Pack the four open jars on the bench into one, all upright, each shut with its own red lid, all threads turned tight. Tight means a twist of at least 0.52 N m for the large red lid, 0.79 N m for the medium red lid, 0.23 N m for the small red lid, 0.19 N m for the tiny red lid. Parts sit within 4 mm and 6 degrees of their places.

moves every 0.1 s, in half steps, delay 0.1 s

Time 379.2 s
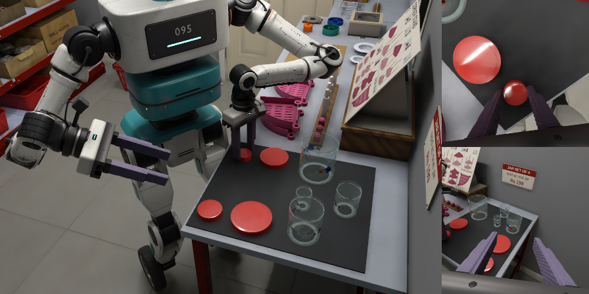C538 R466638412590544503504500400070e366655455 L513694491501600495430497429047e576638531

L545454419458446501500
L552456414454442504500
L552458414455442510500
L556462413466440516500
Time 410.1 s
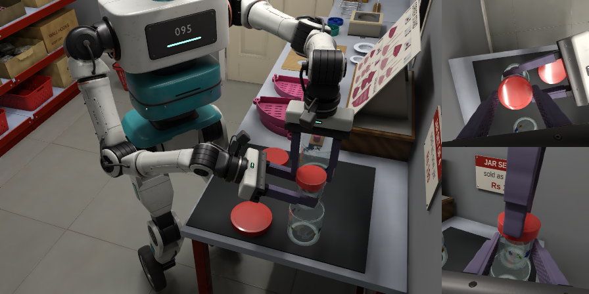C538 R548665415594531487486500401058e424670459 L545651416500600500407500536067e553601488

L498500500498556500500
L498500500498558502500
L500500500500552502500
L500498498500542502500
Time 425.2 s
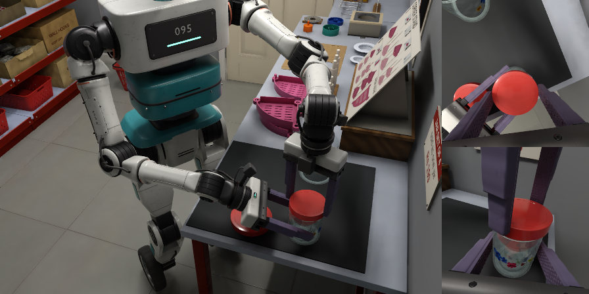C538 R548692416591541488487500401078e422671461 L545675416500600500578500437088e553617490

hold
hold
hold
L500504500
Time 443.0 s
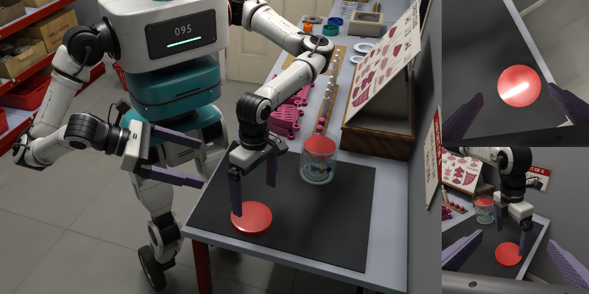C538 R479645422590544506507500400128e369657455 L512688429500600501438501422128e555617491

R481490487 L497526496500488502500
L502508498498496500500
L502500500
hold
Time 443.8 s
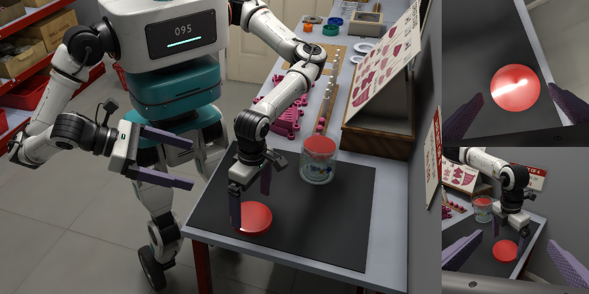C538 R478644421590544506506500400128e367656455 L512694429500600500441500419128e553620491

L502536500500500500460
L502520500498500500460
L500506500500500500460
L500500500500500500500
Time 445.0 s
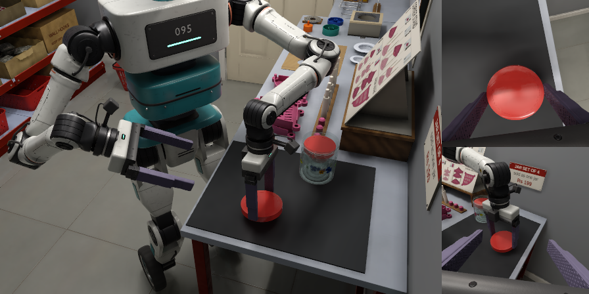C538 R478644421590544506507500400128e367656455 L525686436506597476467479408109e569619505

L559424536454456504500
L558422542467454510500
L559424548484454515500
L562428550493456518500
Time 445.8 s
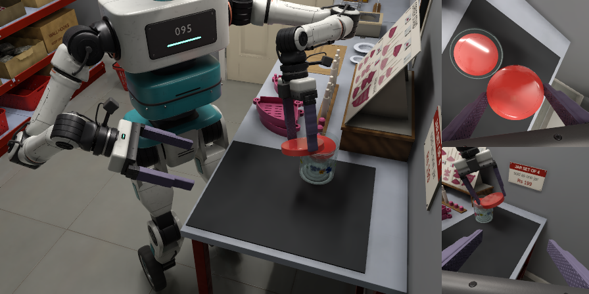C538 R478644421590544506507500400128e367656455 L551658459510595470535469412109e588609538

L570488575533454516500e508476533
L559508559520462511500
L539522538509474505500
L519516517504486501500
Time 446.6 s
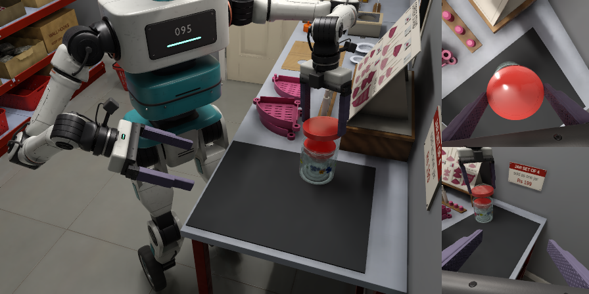C538 R478644421590544506506500400128e367656455 L564659472506599490563488423109e589607547

R544520529500498500500 L495528505
R564528541500494500500 L495530507
R576536551500494500500 L497526507
R581538555500494498500e554534509 L498520502
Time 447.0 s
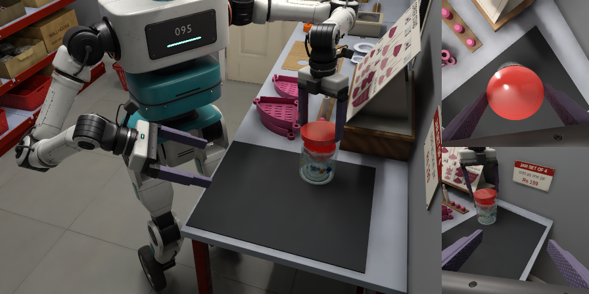C538 R491650429589544509510500400128e375660455 L564665473506599490563488423109e589609548

R581538555500494498500e561536512 L500514500
R581538555500494500500e563534511 L501508496
R581538557500494500500 L505504493
R581536555502494498500 L505502493
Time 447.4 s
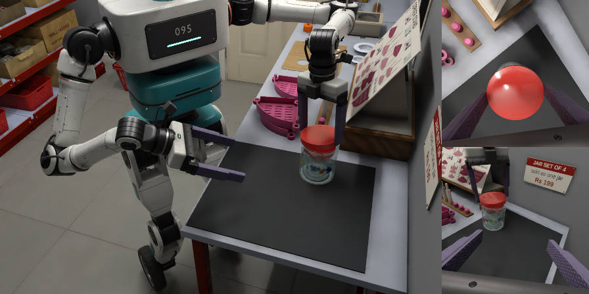C538 R509659442589543513515500401128e389668457 L564667473506599490563488423109e589610548

R581538555502494498500 L503502495
R581538555500494498500 L502504498505500503500
R581538555500494498500 L502506498509500505500
R583538554500494500500 L502506498509500506500
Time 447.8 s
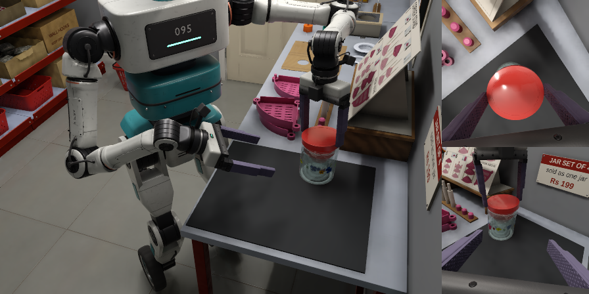C538 R530668456589542518520500402128e402672462 L564669472504600495563494423109e589611546

R582538552500494500500e566514531 L500506498509500506500
R580540551500496498500 L498506500507500505500
R579540545502496498500 L498504502505500503500
R575536535 L500502502
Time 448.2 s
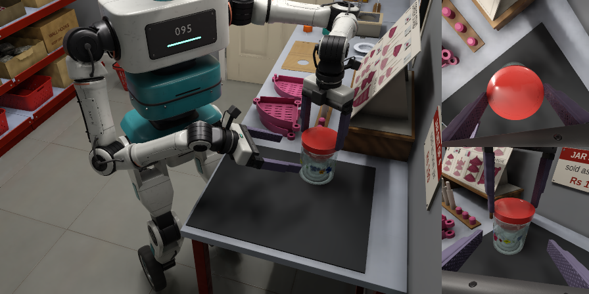C538 R548677467589541522524500403128e417674468 L564669472500600499563500423109e588611543

R574534526500498500500
R571534520
R568534516
R557528512
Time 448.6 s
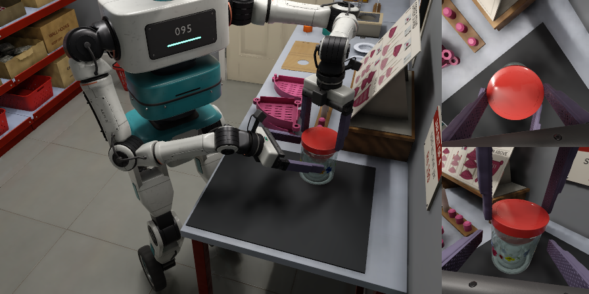C538 R563684472589541523525500403128e430672471 L564670472500600499563500423109e588611543

R544522508
R523514502
R506504499
hold
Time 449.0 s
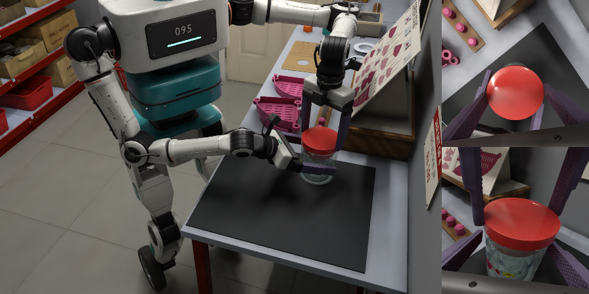C538 R568686473589541522525500403128e435671472 L564670472500600499563500423109e588611543

hold
R500500498500500500465 L500500500502500500513
hold
hold
R500500500
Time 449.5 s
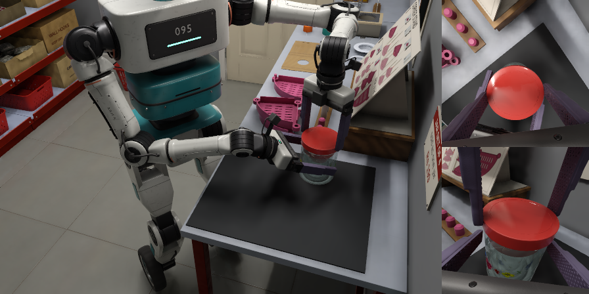C538 R568686473589541522525500403120e435671472 L564670472500600500563500423121e588611543

hold
hold
R500500500500500500490
R500500500500500500490 L500504500
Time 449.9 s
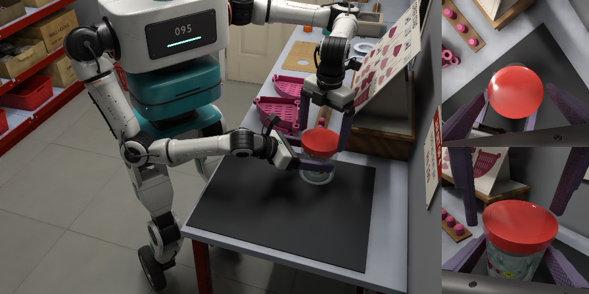C538 R568686473589541522525500403097e435671472 L564670472500600500563500423122e588611543

R500500500500500500490 L500508500500500500460
L500508500500500500460
L500502500500500500460
L500500500
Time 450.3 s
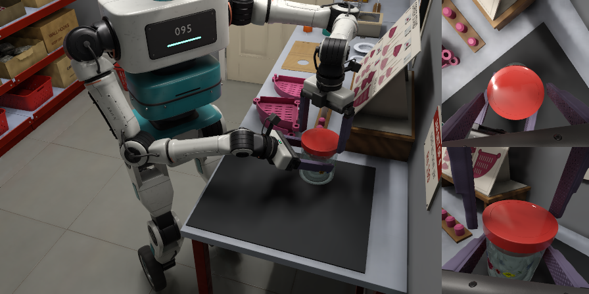C538 R568686473589541522525500403096e435671472 L564671472500600500563500423109e588611543

L500500500500500500490
L500500500500500500490
L500500500500500500490
L500502500
L500506500
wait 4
L500506500500534500500
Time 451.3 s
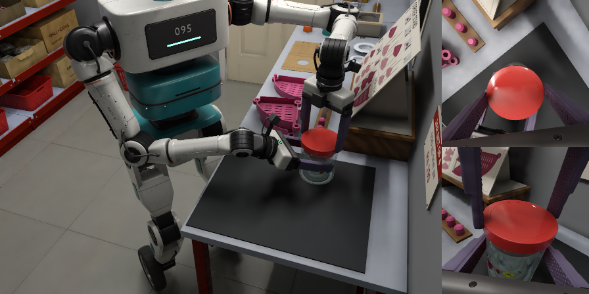C538 R568686473589541522525500403096e435671472 L564671472500600500561500421109e588612543

L500506498500570500500
L500506498500594500500
L500506498498606500500
L500508498498610500500
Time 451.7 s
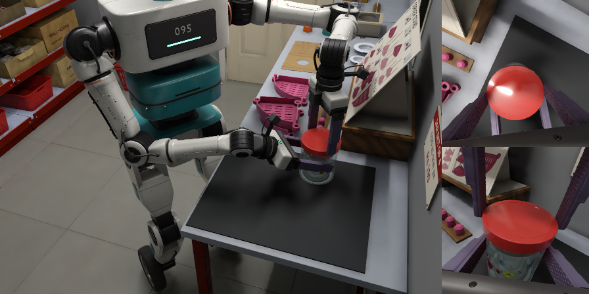C538 R568686473589541522524500403096e435671472 L564671472500600500493500400109e588611543

L500508498500610500500e500496500
L500508498500610500500e503492504
L500508498498610500500
L500508498498610500500
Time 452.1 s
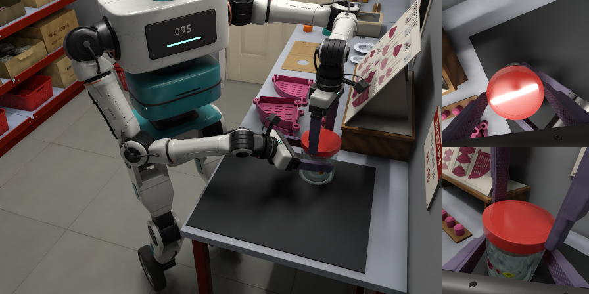C538 R568686473589541522524500403096e435672472 L564671472500600500428500430109e588610543

R500500500500500500500 L500508498500610500500
L498508498500610500500
L498508498500610500500
L498508498500612500500
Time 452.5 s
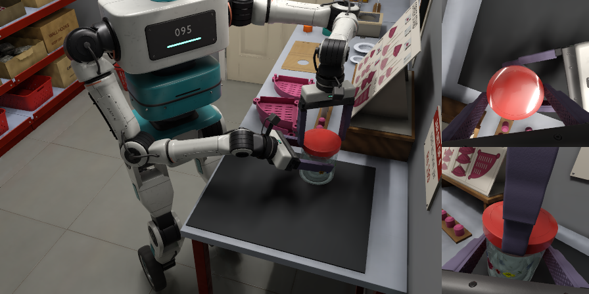C538 R568686473589540522524500403096e435672472 L564671472500600500400500506109e588610543

L498508498500612500500
L498508498500610500500e500494500
L498508500500606500500e500492502
L498508500500580500500
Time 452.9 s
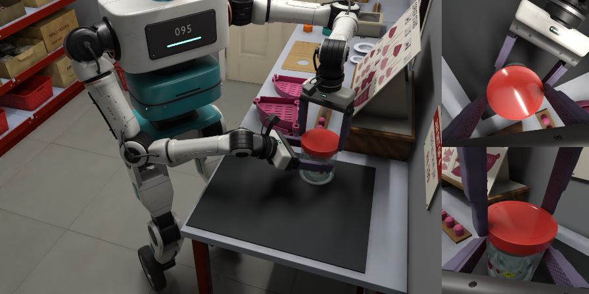C538 R568686473589540522524500403096e435671472 L564671472500600500436500577109e588609543

L498508500500552500500
L498508498500540500500
L498508498500538500500
L498508500500538500500
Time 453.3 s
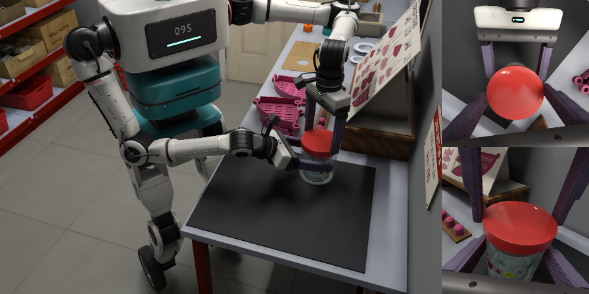C538 R568686473589540522524500403096e435671472 L564671472501600500469500595109e588609543

L498508500500538502500
L498508500500538502500
L498508500500538500500
L498508500500538500500
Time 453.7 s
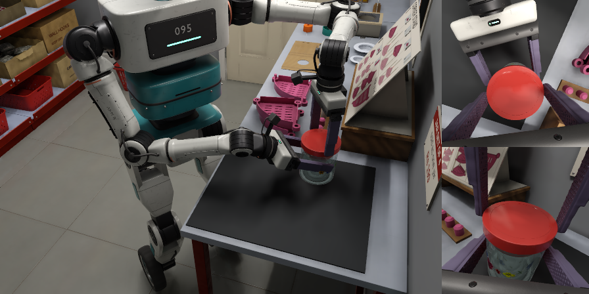C538 R568686473589541522524500403096e435671472 L564671472501600500493500600109e588609543

L498508500500536500500
L498508500500536502500
L498508500500540502500
L498508500500550500500
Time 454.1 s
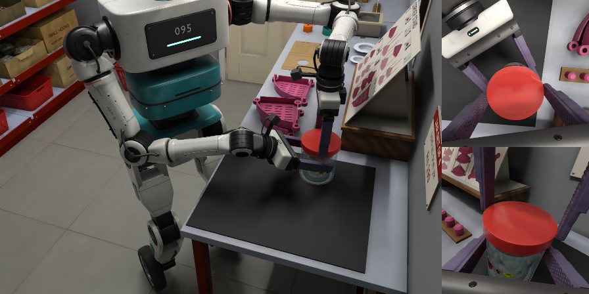C538 R568686473589541522524500403096e435671472 L564672472500600500521500598109e588609543

L498508500500560500500
L498508500500560500500
L498508500500554502500
L498508500500540502500
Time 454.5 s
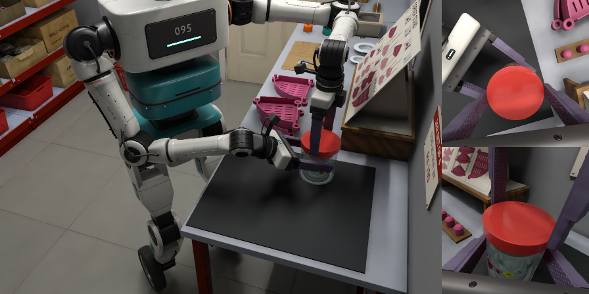C538 R568686473589541521523500403096e435671472 L564672472500600500561500579109e588609543

L498506500500524500500
L498506500500518500500
L498506500500518500500
R500500500500500500500 L500500500500498500500
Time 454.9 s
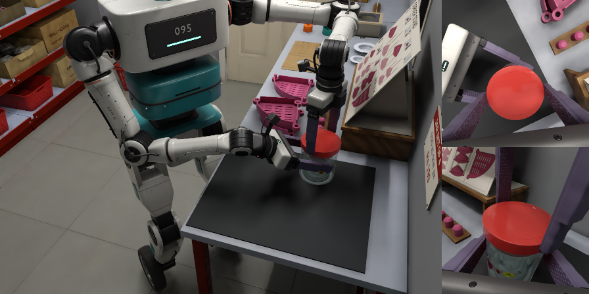C538 R568686473589541520522500402096e435671473 L564672472500600500568500574109e588609543

hold
hold
hold
hold
L500500500500510500500
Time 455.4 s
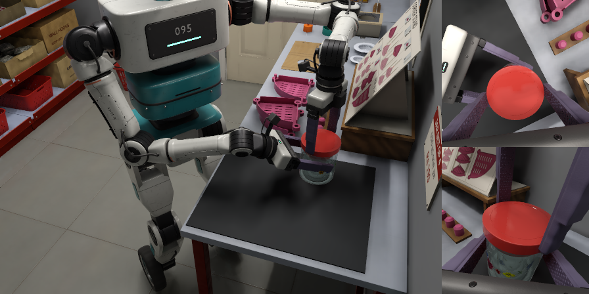C538 R568686473589541521524500403096e435671472 L564672472500600500566500575109e588609543

L500500500500524500500
L500502502500534500500
L500500502500538500500
L500500500500526500500
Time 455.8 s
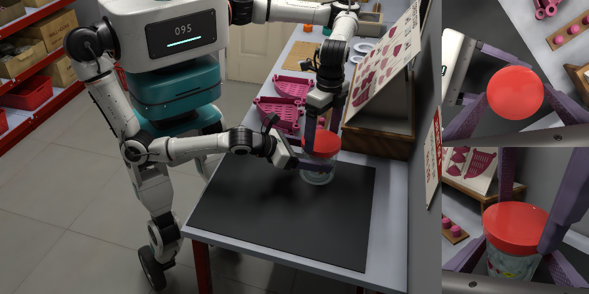C538 R568686472590541518519500402096e435672475 L564672472500600499577500564109e588609543

hold
hold
L500500502500496500500
R498500502500492500531 L500500502500486500519
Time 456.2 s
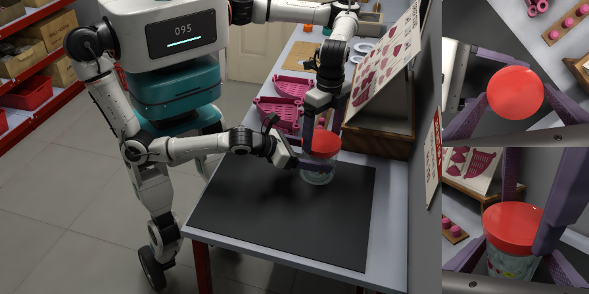C538 R568686472590541518520500402096e435671474 L564672472500600500580500560109e588609543

R500500500500496500500 L500500500500488500500
hold
hold
R500500500
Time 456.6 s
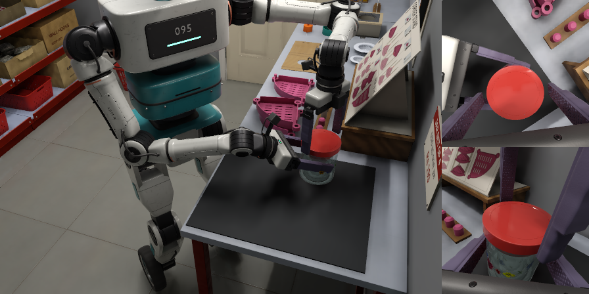C538 R568686472589541521523500403111e435671472 L565672472500600500576500565128e588609543

hold
R496498501 L500496500
R477490496 L500472500500496500500
R453480488 L498446500496488499500
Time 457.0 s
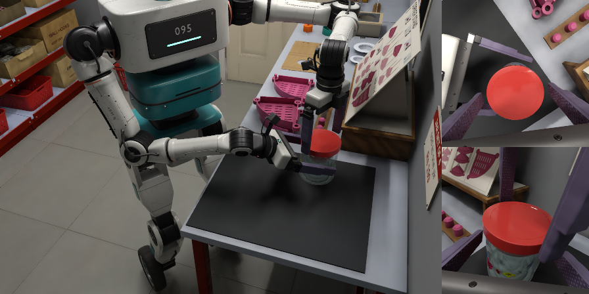C538 R567686473589541521523500403127e433672472 L565671472500600500576500565128e588608543

R430468484 L495426505482464491500
R418460482 L490418514469440487500
R420448484 L487424519459434487500
R430440486 L489438518455438490500
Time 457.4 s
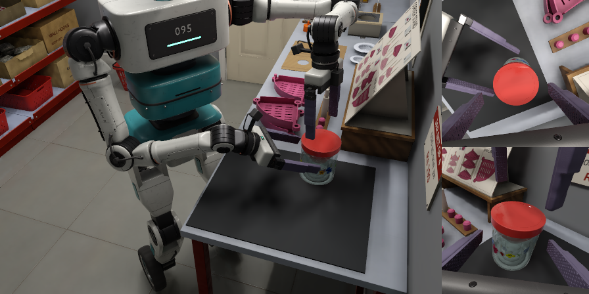C538 R551678469589541520522500402127e419674469 L563654474510598484551509586128e590603552

R449448489 L491454516462452494500
R468460493 L494468511473466499500
R487476496 L497484505486482500500
hold
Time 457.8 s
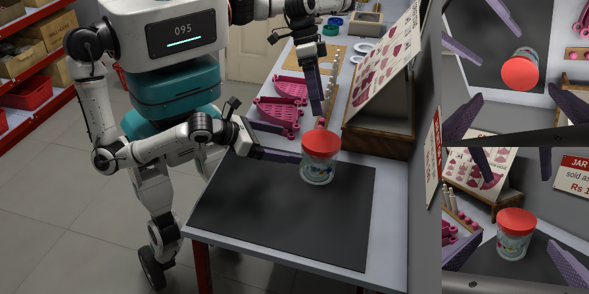C538 R541667466589541520522500403127e415674466 L561645477523590464522531593128e589601559

R500500500
hold
hold
hold
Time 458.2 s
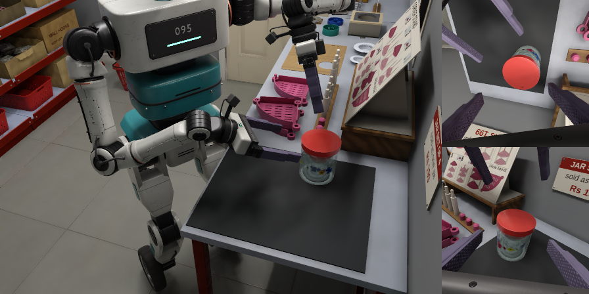C538 R541667466589541520522500403127e415673466 L561645477523591464522531593128e589601559

hold
hold
hold
hold
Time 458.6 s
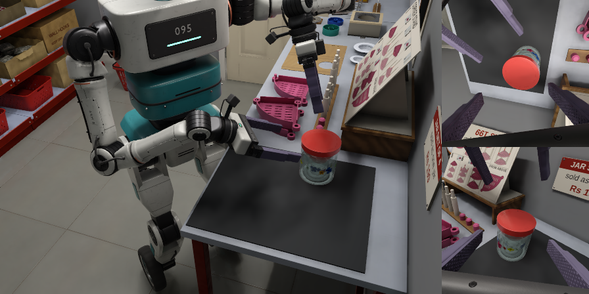C538 R541667466589541520523500403127e415673466 L561645477523591465522531593128e589601559

hold
hold
hold
hold
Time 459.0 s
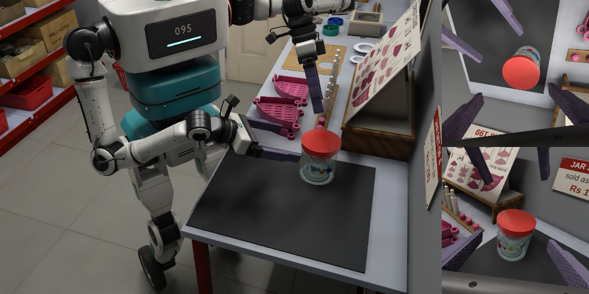C538 R541667466589541520523500403127e415674466 L561645477523591465522531593128e589601559

done
